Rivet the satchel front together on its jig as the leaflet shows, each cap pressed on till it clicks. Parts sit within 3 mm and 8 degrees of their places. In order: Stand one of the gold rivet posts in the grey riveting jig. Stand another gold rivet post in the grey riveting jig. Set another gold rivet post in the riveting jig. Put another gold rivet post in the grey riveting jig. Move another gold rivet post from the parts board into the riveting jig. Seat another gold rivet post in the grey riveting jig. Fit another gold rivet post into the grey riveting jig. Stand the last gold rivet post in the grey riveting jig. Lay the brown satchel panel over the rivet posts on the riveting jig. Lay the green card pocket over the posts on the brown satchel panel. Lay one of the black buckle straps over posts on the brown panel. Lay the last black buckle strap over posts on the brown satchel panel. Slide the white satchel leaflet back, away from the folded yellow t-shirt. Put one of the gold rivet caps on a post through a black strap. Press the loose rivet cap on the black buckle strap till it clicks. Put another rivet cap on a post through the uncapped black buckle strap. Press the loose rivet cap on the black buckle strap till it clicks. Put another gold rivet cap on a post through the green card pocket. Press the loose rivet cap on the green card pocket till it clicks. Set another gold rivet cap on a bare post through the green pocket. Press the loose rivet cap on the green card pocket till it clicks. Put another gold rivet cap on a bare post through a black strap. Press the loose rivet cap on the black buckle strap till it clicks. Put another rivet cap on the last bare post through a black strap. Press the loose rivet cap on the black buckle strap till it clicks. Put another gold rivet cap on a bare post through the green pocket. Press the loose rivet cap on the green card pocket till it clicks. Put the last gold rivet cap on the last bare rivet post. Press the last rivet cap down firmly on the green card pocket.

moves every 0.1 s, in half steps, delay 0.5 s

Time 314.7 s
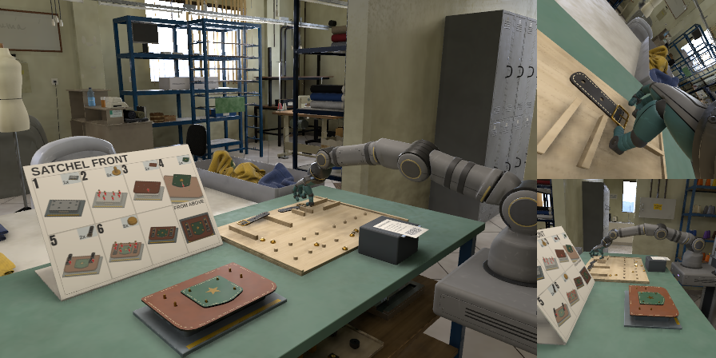C513 R531609591498600505446494584029t513511590i513568591m505537562e599554509

Rt500505500i500495500
Ri500495500
Rt501504500i501495500
Ri501495500
Ri500495500
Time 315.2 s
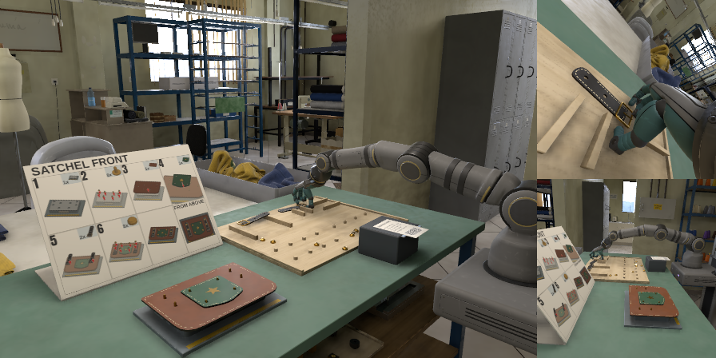C513 R531611591497600505445494584028t513511590i513568591m505537562e599555509

Rt500501500i500495500
Rt500501500i500499500
Ri501497499
Rt500506498i501494497m500500497
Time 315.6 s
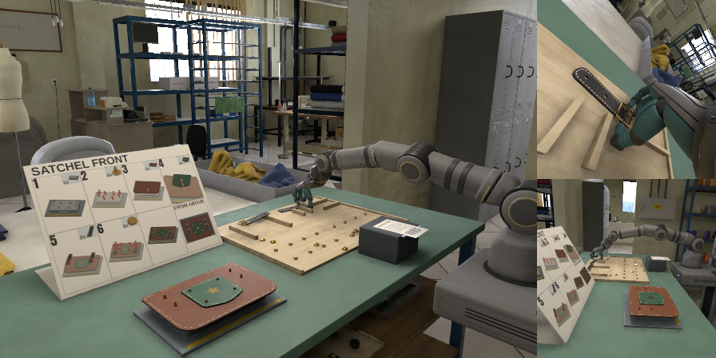C513 R531611591497600505446494584020t514516590i514562592m505537562e599555509

Rt500508497i501491496
hold
Rt501509498i502490497m500500497
hold
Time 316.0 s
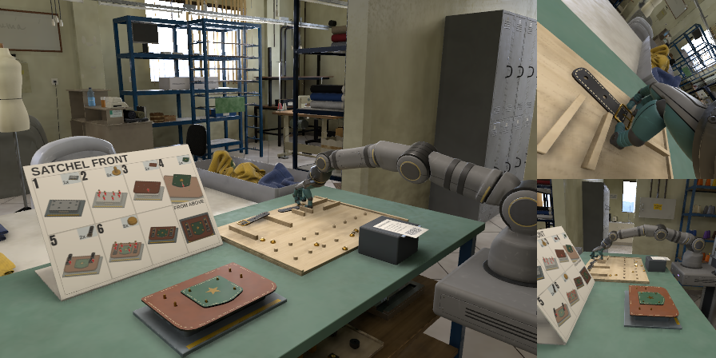C513 R531611591497600505446494584018t514517591i514558592m505537562e599555509

Rm500500497
Rt500507498i501489495m500500497
hold
R502496500
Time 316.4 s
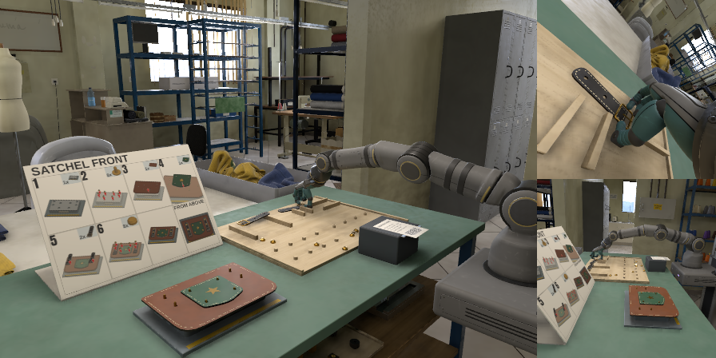C513 R531611591497600505445494584015t514519590i514557591m505537559e599555509

R502490500m500500498
R500476502
R500464502
R500464502
